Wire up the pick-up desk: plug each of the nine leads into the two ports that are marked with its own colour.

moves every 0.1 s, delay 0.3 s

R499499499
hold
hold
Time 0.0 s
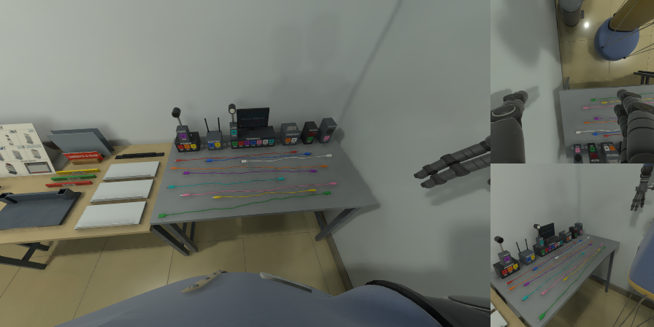C549 R642592308500600500400500505152t500408677i515590678m485590678e651452210 E503550

R498498499
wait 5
Rt500501500i500499500m500499500
R499497499t500509500i500491500m500491500e506507497
R499496499t500512500i500488500m500488500e510510495
Rt500511500i500489500m500489500e508509497
Rt500509499i500490499m500490499
R498498499t500507500i500489500m500489500
Rt500506500i500489500m500489500
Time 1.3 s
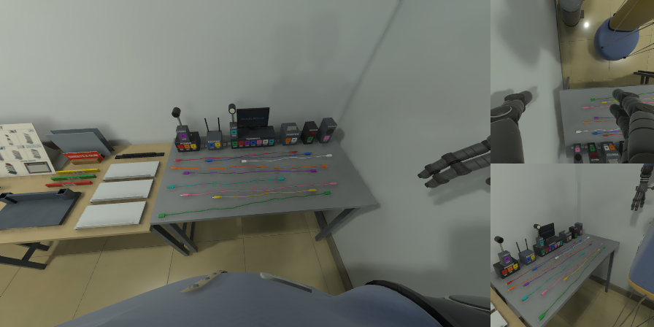C549 R643591308500600501400499505140t500418677i515580679m485580679e653454209 E503550

Rt500506500i500489500m500489500
Rt500507500i500489500m500489500
Rt500507500i500489500m500489500
R498498498t500508500i500489500m500489500
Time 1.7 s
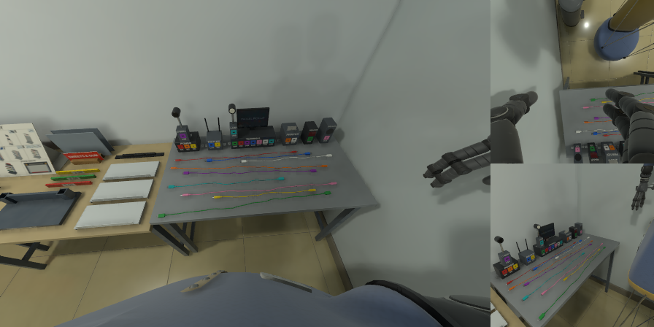C549 R642591308500600500400500505118t500427677i515568678m485568678e653454209 E503550

Rt500508500i500489500m500489500
Rt500509499i500488497m500488497
Rt500509500i500488492m500488492
Rt500509500i500488487m500488487
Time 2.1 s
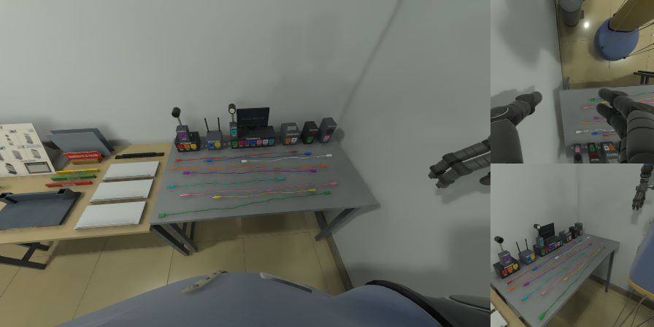C549 R642591308500600500400500505097t500435677i515555678m485555678e653454208 E503550

Rt500509500i500488485m500488485
R498495499t500511494i500489489m500489489e503498500
R498488499t500512490i500490494m500490494e503491500
R498479499t500512485i500491498m500491498e502484499
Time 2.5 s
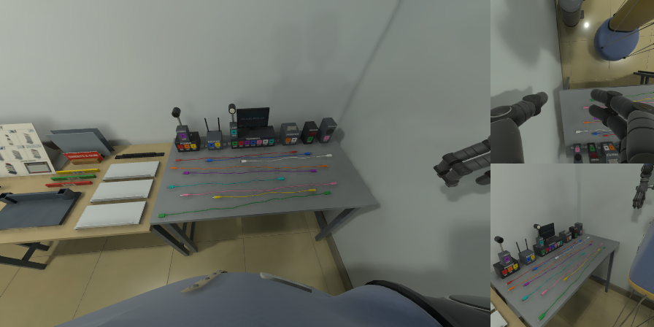C549 R642591308500600500400500505070t500446677i515539669m485539669e653454208 E503550

R499473498t500512486i500494499m500494499e500480498
R499472499t500510491i500495500m500495500e500479498
R499475499t500508496i500495500m500495500e502480499
R499477499t500506499e503481501
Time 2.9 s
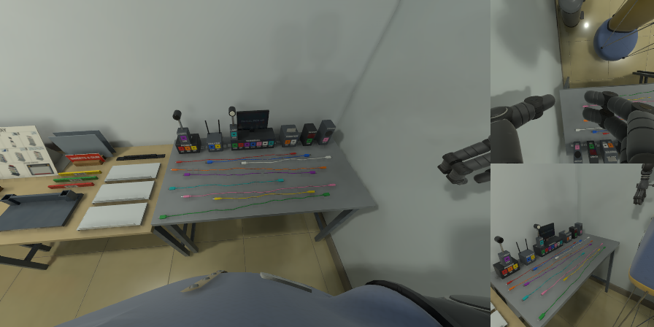C549 R642590308500600500400500505043t500461665i515527660m485527660e652455208 E503550

R499478499t500505500e503480500
R498481499t500507500i500499500m500499500e504482502
R498487499t500503499i500499499m500499499e505486503
Rt500502500i500501500m500501500
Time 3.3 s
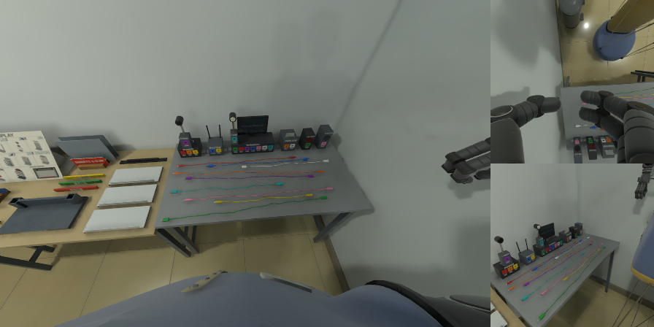C549 R642589308500600500400500505028t500471658i515522660m485522660e652455208 E503550

Rt500501499i500498499m500498499
Rt500505498i500495498m500495498
Rt500501500i500499500m500499500
Rt500501501i500502501m500502501
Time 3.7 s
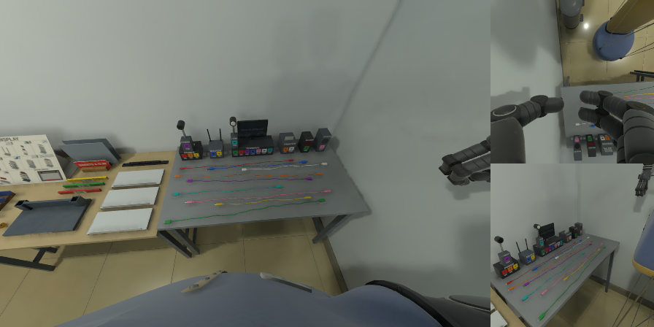C549 R642591308500600500400500505023t500475658i515521660m485521660e653454209 E503550

Rt500499502 B501503502
Ri500502501m500502501 B504514506
B508528512
B511542518
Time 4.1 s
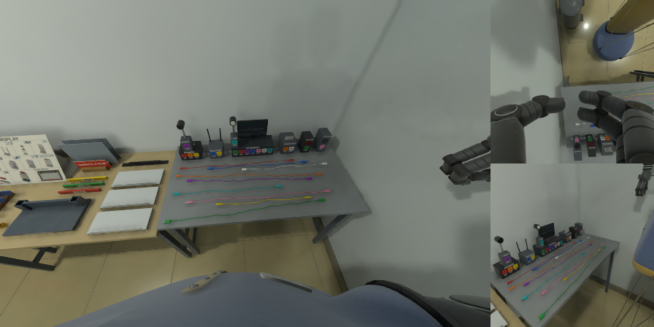C549 R642591308500600500400500505020t500477658i515520659m485520659e653454208 E503550

B513551522
B515558525
B516559526
B515555524
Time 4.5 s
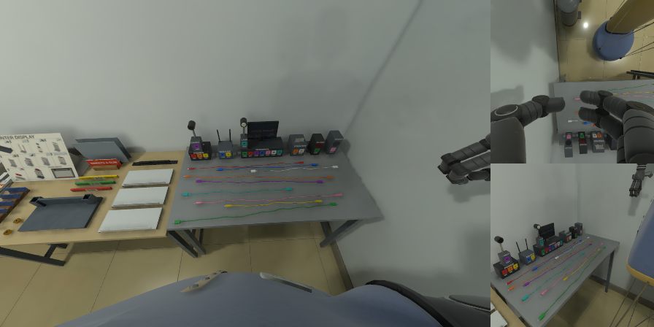C549 R640591308499600501400499505022t500477659i515521660m485521660e653454207 E503550

B512547520
B509537516
B506521510
hold
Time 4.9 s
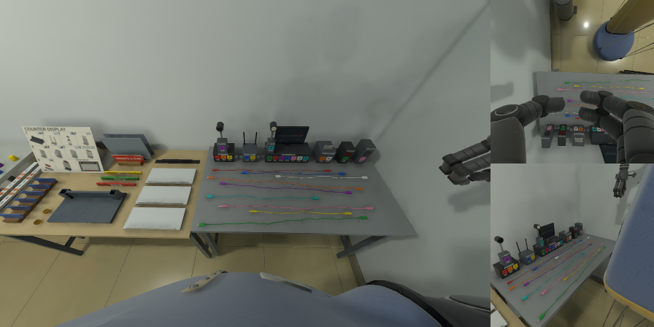C550 R643590308500600500400500505022t500477659i515521660m485521660e657454206 E503550

hold
hold
hold
hold
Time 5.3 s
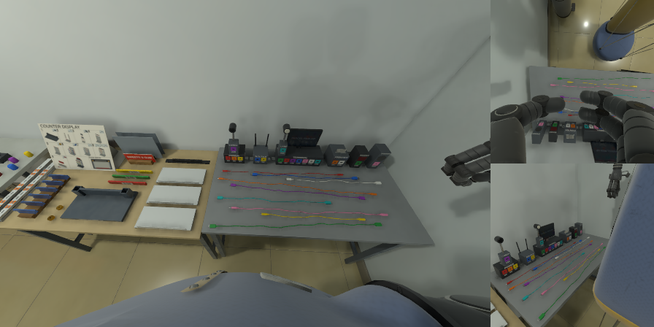C550 R644591307500600500400500505022t500477659i515521660m485521660e655455207 E503550

hold
hold
hold
hold
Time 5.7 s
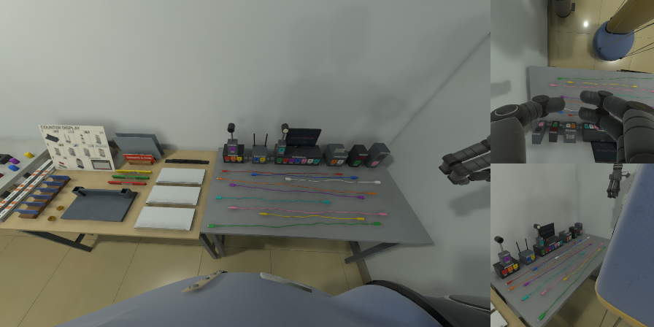C549 R642591308500600500400500505022t500477659i515521660m485521660e652454209 E503550

hold
hold
R498500498500501500500
R499501498501502501500
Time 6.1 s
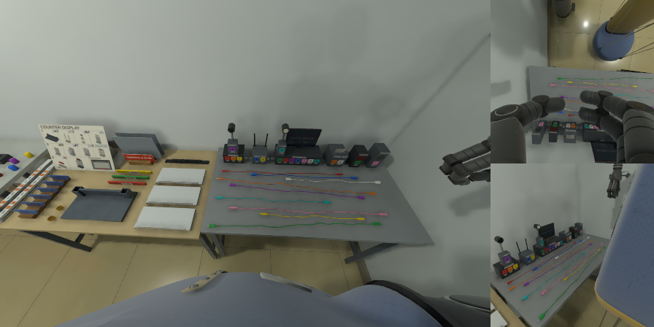C549 R642591308500600500400499505022t500477659i515521660m485521660e653454208 E503550

R500503497502503502500e512515491
R501504497502503503500
R501506496502504504500e516520489
R501507497502504504500e518523488
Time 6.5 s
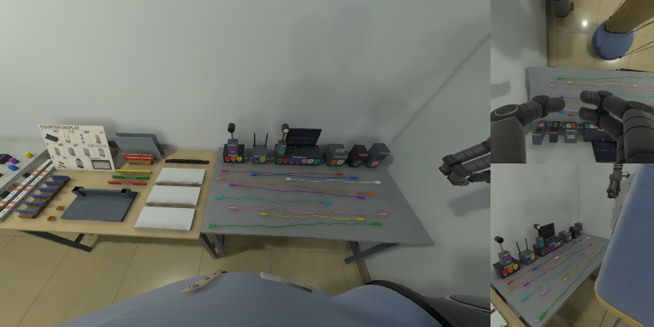C550 R642591308499600501400498507022t500477659i515521660m485521660e654455208 E503550

R500509497502505504500e519527487
R499511497502505505500e519529487
R497512498502505506500e521532487
R496513499502505506500e522534488
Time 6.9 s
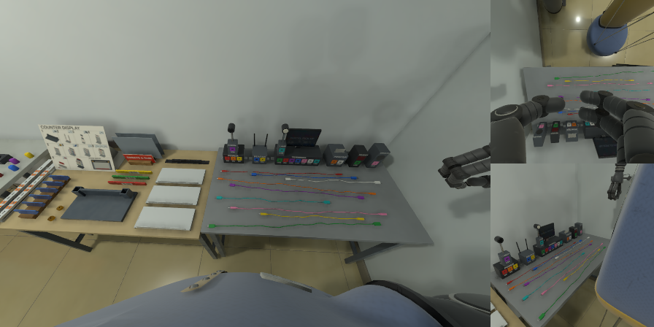C549 R643595307493600504401493512022t500477659i515521660m485521660e659463203 E503550

R495515501502506506500e522537489
R494516502502506506500e522539490
R493516503502505507500e521539492
R490516504502504507500e521541494
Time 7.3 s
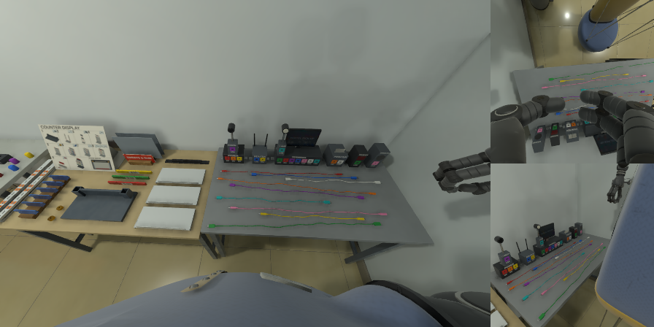C549 R642601307485599508403484519022t500477659i515521660m485521660e667475197 E503550

R488517505501504507500e520541497
R486517506501504507500e518541500
R485516508501503507500e517540502
R484515509501502507500e516540504
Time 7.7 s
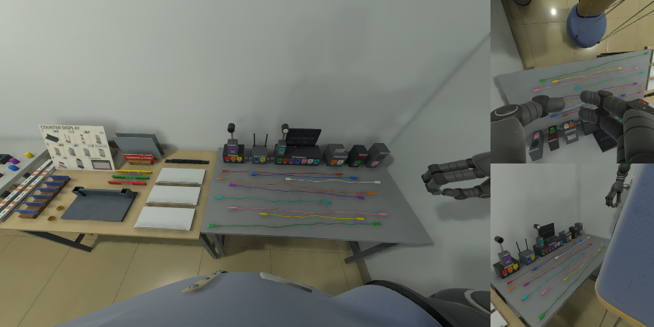C549 R639608309476596512407473526022t500477659i515521660m485521660e676491194 E503550

R483514509500502506500e515538507
R482513510500502506500e513535509
R482512510500501505500e512532509
R482511510500501505500e510529510
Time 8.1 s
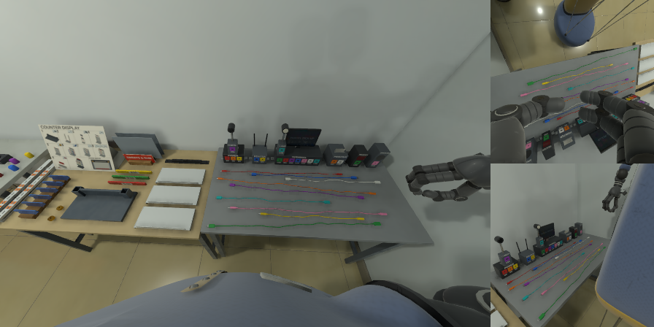C549 R633615313466593514412463529022t500477659i515521660m485521660e683508195 E503550

R482509509500501505500e507526512
R484507508500500504500e506522510
R485506508500500503500e505519511
R486505507500500503500e504517510
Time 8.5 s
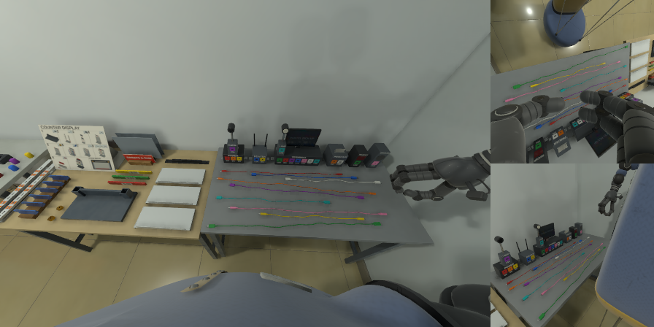C549 R626621317459590515415457531022t500477659i515521660m485521660e689523199 E503550

R488503506e503513509
R490502505500500502500e503511505
R492502503
R495501502500500501500
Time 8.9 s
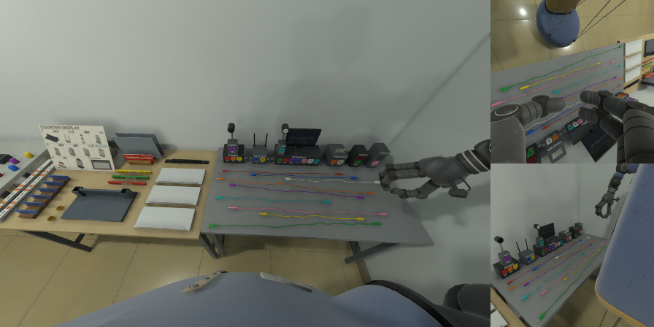C549 R620623321455588514417453531022t500477659i515521660m485521660e692532204 E503550

R496499500
hold
hold
hold
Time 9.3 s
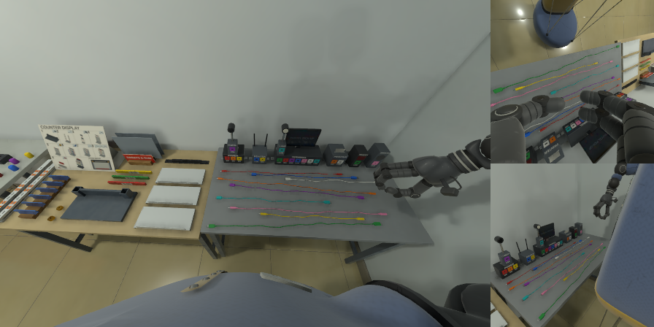C549 R618625322453587514418451531022t500477659i515521660m485521660e693535207 E503550

hold
R499499500
R497499500
R496500501
R494501502500500501500
R493501503e501508504
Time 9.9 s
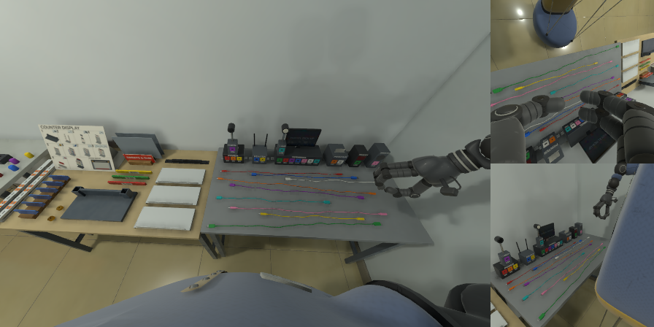C549 R618624322453587514418451531022t500477659i515521660m485521660e693536207 E503550

R491501503499499502500e502510507
R490502504e502510509
R488503506500499502500e502510509
R487502507e502511509
